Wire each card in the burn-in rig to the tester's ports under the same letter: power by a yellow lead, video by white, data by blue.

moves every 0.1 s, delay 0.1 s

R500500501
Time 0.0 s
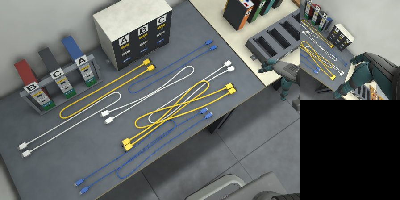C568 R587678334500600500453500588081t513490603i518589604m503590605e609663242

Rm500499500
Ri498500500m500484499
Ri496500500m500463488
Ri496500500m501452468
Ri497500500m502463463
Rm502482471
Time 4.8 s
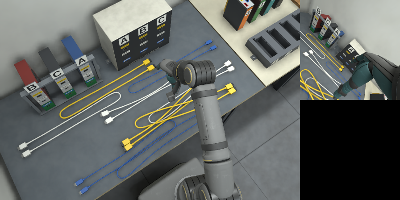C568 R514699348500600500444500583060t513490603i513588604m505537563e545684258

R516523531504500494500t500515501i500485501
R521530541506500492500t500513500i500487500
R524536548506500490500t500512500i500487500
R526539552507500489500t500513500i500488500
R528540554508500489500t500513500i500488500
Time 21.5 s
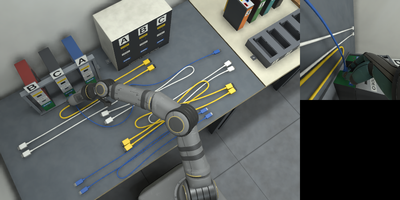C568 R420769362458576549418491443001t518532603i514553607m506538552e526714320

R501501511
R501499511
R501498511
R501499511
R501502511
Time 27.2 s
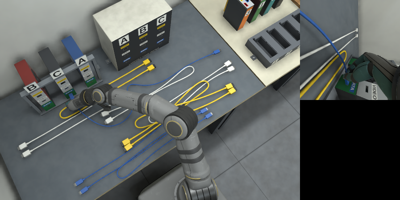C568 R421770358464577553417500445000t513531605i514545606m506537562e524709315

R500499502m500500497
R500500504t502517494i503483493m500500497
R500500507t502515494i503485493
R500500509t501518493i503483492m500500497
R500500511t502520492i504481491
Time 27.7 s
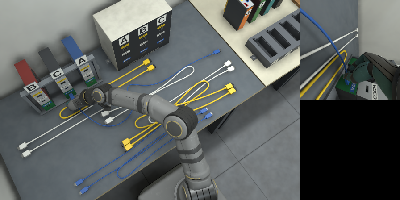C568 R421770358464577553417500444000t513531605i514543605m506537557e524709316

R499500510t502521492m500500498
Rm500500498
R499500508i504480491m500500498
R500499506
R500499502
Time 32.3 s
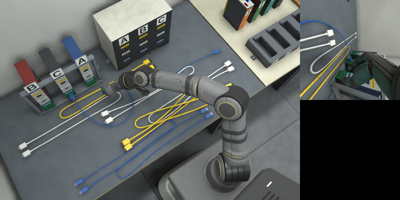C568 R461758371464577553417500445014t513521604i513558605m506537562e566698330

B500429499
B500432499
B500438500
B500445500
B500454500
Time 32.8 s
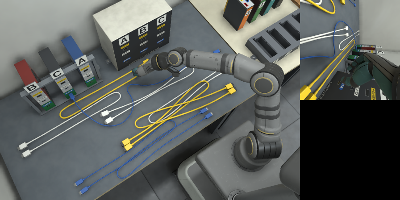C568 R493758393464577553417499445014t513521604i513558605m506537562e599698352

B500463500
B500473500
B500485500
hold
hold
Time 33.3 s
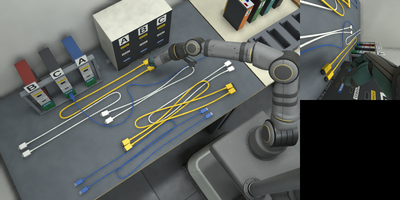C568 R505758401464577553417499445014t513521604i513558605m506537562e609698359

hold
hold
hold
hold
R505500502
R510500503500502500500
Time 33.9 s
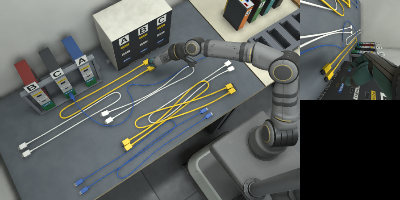C568 R505758401464577553417500445014t513521604i513558605m506537562e609698359

R518500505500505500500
R524499507500510500500
R527499508500515500500
R529499509500520500500
R529500509500523500500
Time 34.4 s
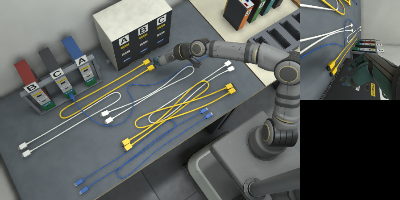C568 R511758402469577556412500452014t513521604i513558605m506537562e613695355

R529500509500525500500
R529500508500526499500
R529500508500526499500
R527499508500524500500
R525498508500522500500
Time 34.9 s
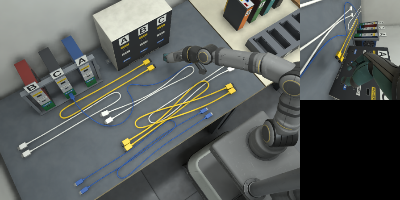C568 R523759406490577563401500483014t513521604i513558605m506537562e611688341

R523498508500521500500
R522498508500520500500
R522498508500520500500e492498480
R524498509500522500500e495499485
R526498510500524500500
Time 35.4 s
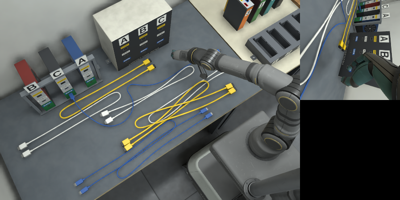C568 R533758409508577563401500512014t513521604i513558605m506537562e606686329

R528498511501526500500
R528498512501527501500
R528498512501527501500
R528499512501526500500
R528499511500526500500
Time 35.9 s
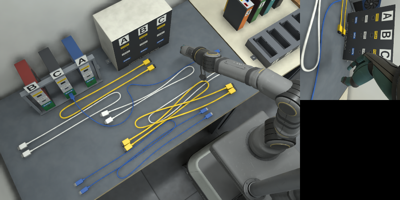C568 R544758412528577557410500544014t513521604i513558605m506537562e605686326

R528500510500526499500
R528500510500526500500
R528501510500525500500
R526503510500525500500
R523508509500524500500
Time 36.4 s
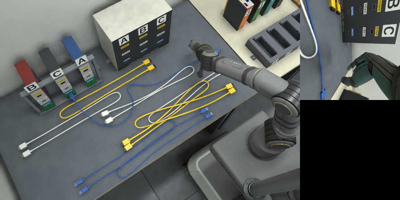C568 R556758416547577544431500573014t513521604i513558605m506537562e602686326

R518513508500522499500
R514517506500518499500
R510518505500513500500
R506515503500508500500
R504510502
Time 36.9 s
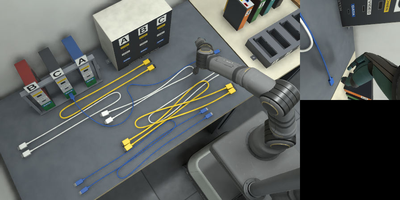C568 R564763418557577529455500589014t513521604i513558605m506537562e595689328

R502505501500502500500
hold
hold
hold
R505505502
R510512504500499500500
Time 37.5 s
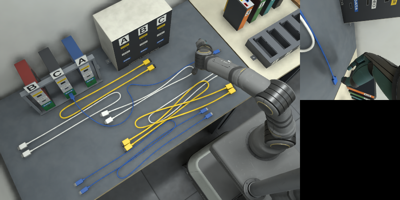C568 R564765418559577527459500591014t513521604i513558605m506537562e592690329

R517521506
R522527508499498500500
R522527509
R520525509
R515518507
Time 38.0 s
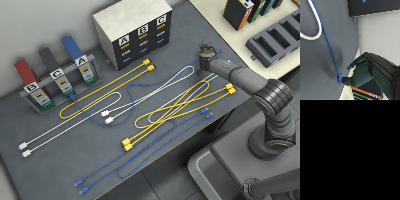C568 R570773421558577527457500590014t513521604i513558605m506537562e591691330

R510513504
hold
R503503502
hold
Rt500502500i500497500
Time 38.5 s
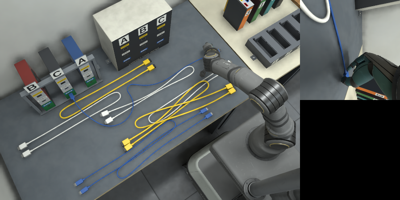C568 R574778422558577527457500590014t512521604i513558605m506537562e589693331

R501501501t500505500i500495500
hold
Rt501504500i501494500
Rt501504500i501493500
R501501500500500500500t500504500i501493500
Rt500504500i501492499
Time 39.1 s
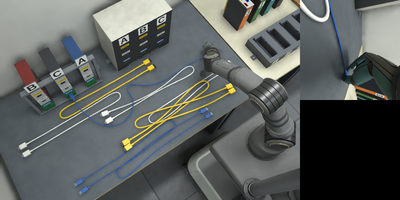C568 R574778423558577528457500590007t512526604i512555606m506537562e589693331

Rt500501500i501494499
Rt501511496i503484494m500500499
Rt503521491i505475489m500500497
Rt504528486i507469483
Ri506471485m500500497
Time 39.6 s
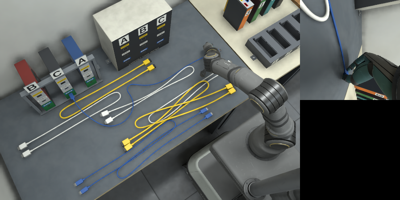C568 R575778423558577528457500590004t513528604i513551606m506537561e589693331

Ri506470485m500500497
hold
Rm500500497
hold
hold
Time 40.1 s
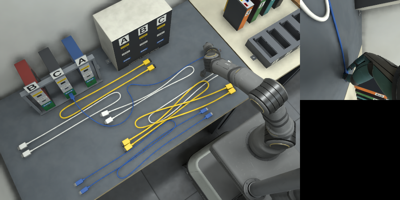C568 R575778423558577528457500590002t513529604i513551606m506537557e589693331

R500498500i506470484m500500498
R499494500
R498486500500499500500
R496478500500496500500t502520492i504476489m500500498
R494470499500492500500t501513496i502484494
R493466499500487500500t501512496m500501498
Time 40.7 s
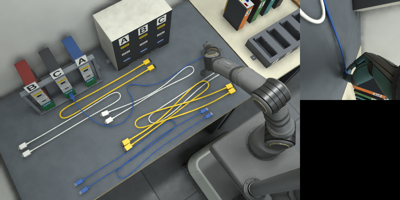C568 R574775422558577528456500590003t513529604i513551606m506537554e591691330

R492466498500482500500
R491468498501479500500i503485495
R489474497501477500500
R485479497501476501500
R481486497500476501500
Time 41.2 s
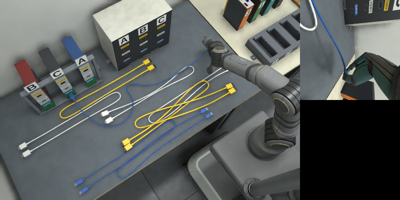C568 R570762422549576541436500577004t513528604i514551606m506538552e604686327

R476491496500475501500
R473496496500475500500
R471498495500475500500
R472500496500476500500
R473500496500478501500t503513496i501485494
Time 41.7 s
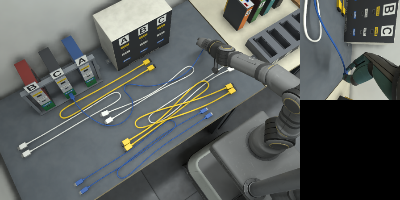C568 R560758420532577556414499551004t512528604i514551606m506538552e610685327

R476500497500480501500
R480500498500483501500
R483500499500485500500
R485500499500486500500
R484500498500485501500e510501516
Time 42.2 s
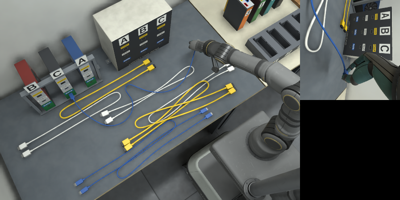C568 R551758419517577562404499527005t514527604i513550606m506538552e610685330

R481499497500483501500e513503519
R477499497500481501500t501516494i503485494
R473499497500478501500t500515495i502486495
R471498498500476502500t501518494i503484494
R469497497500475502500t501516494
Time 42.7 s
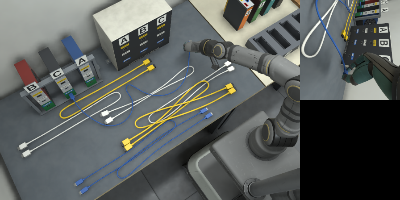C568 R543759418502577564400499505004t514527604i513550606m506538552e615687337

R469498498500474502500i503484494
R470499497500474501500t501514495i502486495
R472502498500474501500
R475506498500475501500
R478511499500476501500
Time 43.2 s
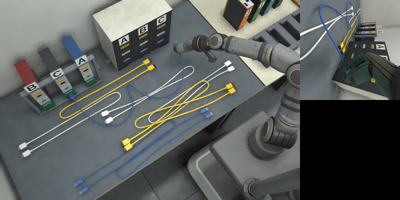C568 R530758417479577561405497470004t514527604i514551606m506538552e620693352

R482518500500478501500
R485522503500482501500
R488524506500487501500
R489522508500491500500
R491517509
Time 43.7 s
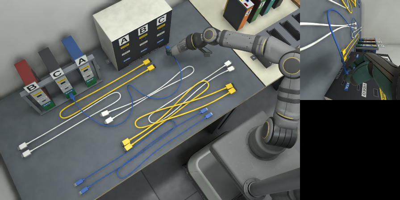C568 R521765417461576552417496444004t514528604i514551606m506538552e620704366

R493510508
R496505506
hold
hold
hold
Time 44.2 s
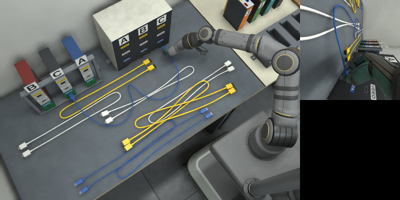C568 R519770420460576550420496441004t514528604i514551606m506538552e618708370

R499498502
R497498504
R496498506500501500500
R495498507
R496498507
R497499506
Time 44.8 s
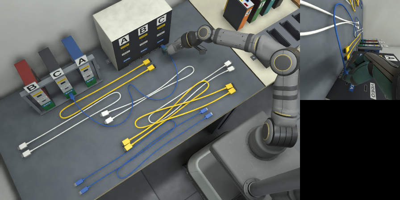C568 R518769421460576551419496441004t514528604i514551606m506538552e616709370

R497499505
R498500505
R498500505
R498500505
Rt502517494i502483493
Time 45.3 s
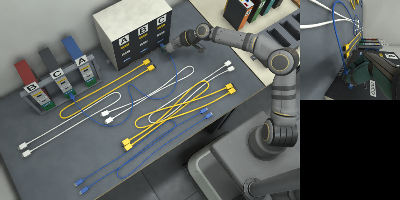C568 R516769423460576551419496441004t514528604i514551606m506538552e615710371

Rt502520493i503480492
Rt502523491i504478490
Rt502525489i505475489
Rt502527487i506473486
Rt502528486i506472485
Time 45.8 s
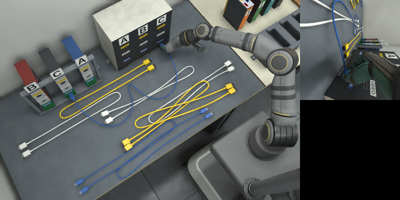C568 R516769423460576550419496441004t515528604i513550606m506538552e614710371

R500501504t502532483i507468481
Ri507467481
R500501506t502532482
R499501508i507467480
R499500509
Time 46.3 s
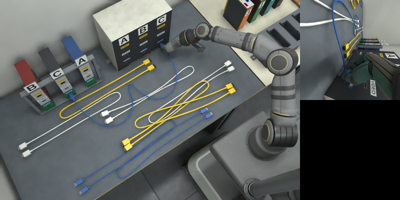C568 R516769423460576550419496441003t515529604i513550606m506538552e614711372

R499500509
R499499509
hold
R499501508
R498503507
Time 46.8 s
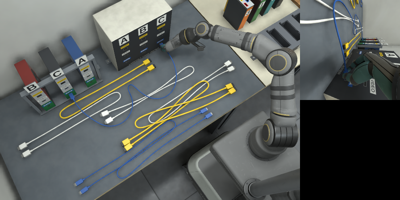C568 R516769424460577550419496441002t515530603i514551606m506538552e613711372

R498505507t501530484i507465479
R498505507
hold
R499502506
R499500506
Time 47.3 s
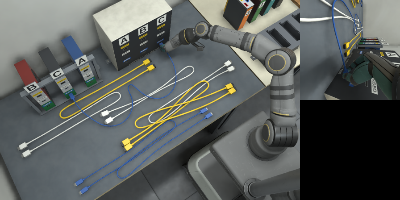C568 R516770425460577550419496441002t515530603i513551606m506538552e613712372

R499498507
hold
hold
R499502506
R499504506
hold
